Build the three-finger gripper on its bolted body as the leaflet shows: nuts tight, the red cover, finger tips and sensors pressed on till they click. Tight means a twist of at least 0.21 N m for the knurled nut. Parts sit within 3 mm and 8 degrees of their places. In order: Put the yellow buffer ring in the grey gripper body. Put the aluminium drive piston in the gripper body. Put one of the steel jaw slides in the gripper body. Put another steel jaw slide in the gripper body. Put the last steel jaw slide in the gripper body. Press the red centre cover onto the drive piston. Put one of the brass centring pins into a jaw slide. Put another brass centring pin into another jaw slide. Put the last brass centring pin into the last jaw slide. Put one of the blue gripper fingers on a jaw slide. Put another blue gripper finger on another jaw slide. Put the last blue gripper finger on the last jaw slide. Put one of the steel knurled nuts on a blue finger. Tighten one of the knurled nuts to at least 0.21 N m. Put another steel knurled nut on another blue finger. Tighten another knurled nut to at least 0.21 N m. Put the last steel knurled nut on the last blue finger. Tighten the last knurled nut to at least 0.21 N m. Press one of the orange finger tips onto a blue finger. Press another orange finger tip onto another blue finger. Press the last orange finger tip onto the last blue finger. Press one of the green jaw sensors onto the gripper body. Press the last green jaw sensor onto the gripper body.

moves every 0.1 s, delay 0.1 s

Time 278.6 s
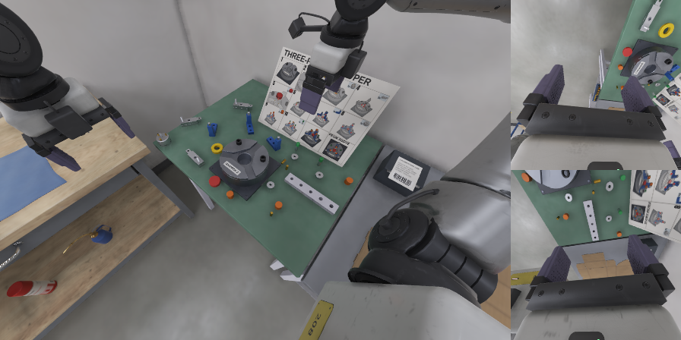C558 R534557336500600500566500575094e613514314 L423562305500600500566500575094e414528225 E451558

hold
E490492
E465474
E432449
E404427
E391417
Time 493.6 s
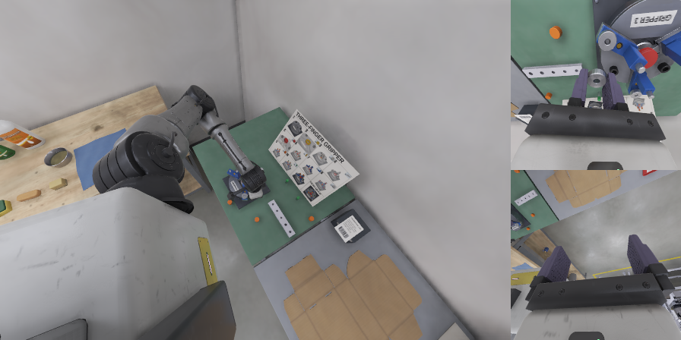C565 R573557155500600500536500407094e517514096 L496687308500600500455500589026e443609363 E570566

L488481511500454500500
L488484511500454500500
L489486512500454500500
L489488512500453500500
L489490511500454500500
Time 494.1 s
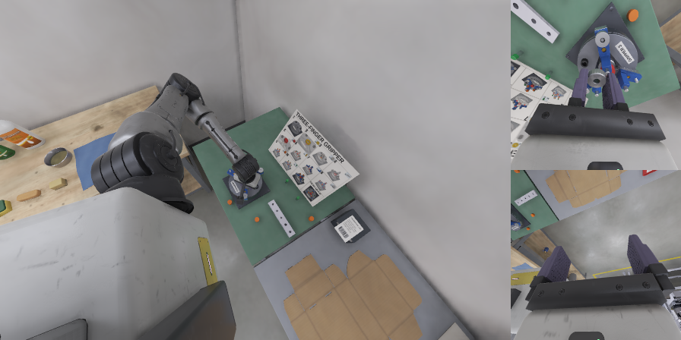C565 R573557155500600500536500407094e517514096 L490679314500600500405500530026e435602365 E570566

L489491511500454500500
L488492512500454500500
L488494512500454500500
L488495511500453500500
L489496511500453500500
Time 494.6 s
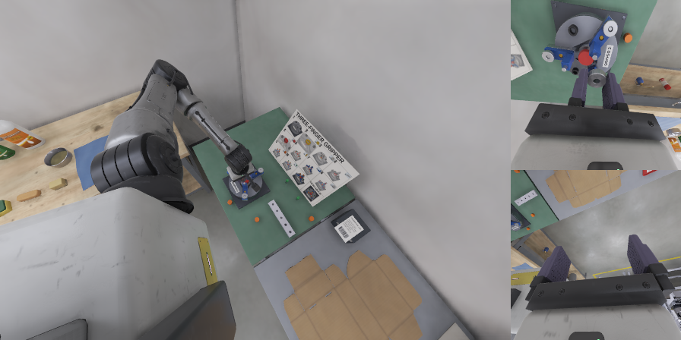C565 R573557155500600500536500407094e517514096 L483674321500600500422500438026e426591367 E570566

L489497512500454500500
L489499512500454500500
L489500511500454500500
L489501511500453500500
L488503512500453500500
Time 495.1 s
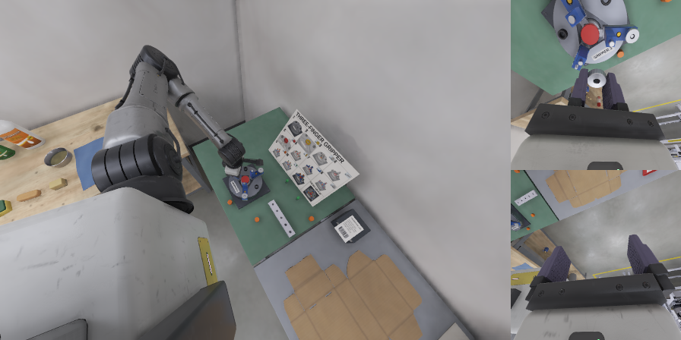C565 R573557155500600500536500407094e517514096 L477674326500600500490500401026e423584368 E570566

L488505512500454499500
L489506512500454499500
L489508511500453500500
L488511512500453500500
L488516512500454500500
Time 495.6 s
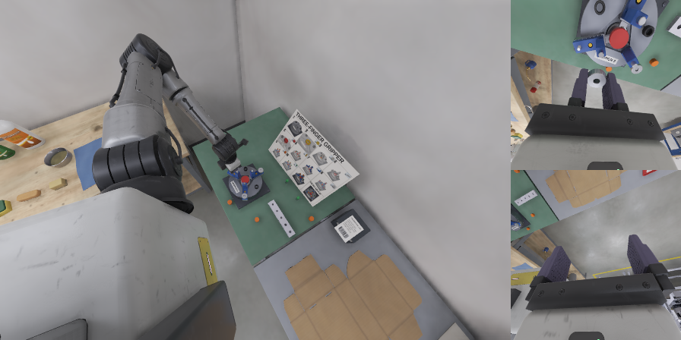C565 R573557155500600500536500407094e517514096 L471678333500600501571500430026e421577368 E570566

L489521511500454500500
L490527509500458500500
L491532508500465500500
L495531506500478500500
L498524503500490499500
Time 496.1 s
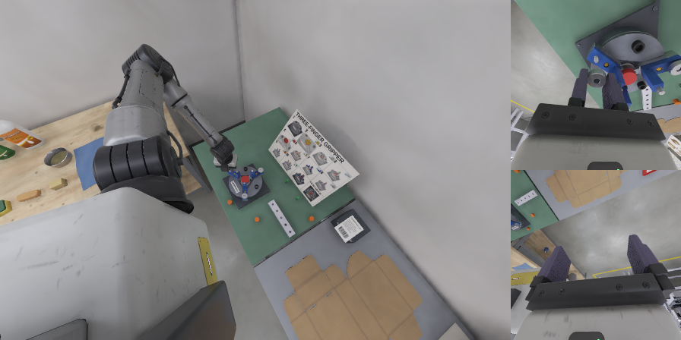C565 R573557155500600500536500407094e517514096 L465693338500600500600500500026e419585366 E570566

L500513501
hold
hold
hold
L500502500500500501500
L501505500
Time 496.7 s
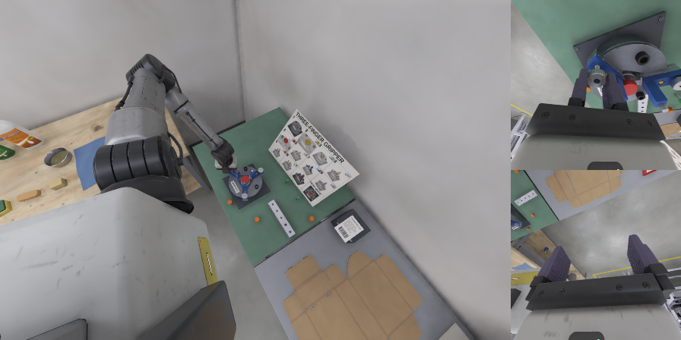C565 R573557155500600500536500407094e517514096 L465697339501600500600499503026e419588365 E570566

L501507500
L500507500
L500506500
L500505500
L500503500
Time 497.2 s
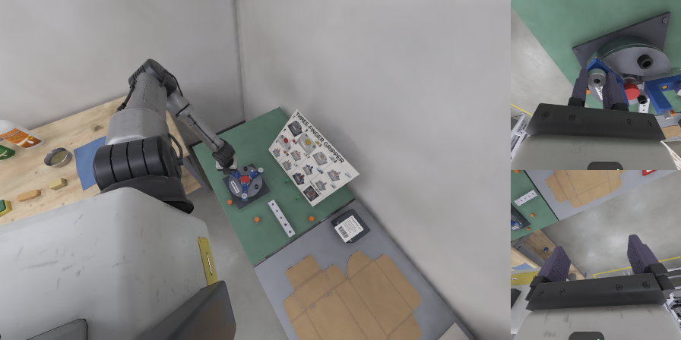C565 R573557155500600500536500407094e517514096 L465700339500600500600500503026e419591364 E570566

hold
hold
L500501500500499500510
L500501500500499500506
hold
hold
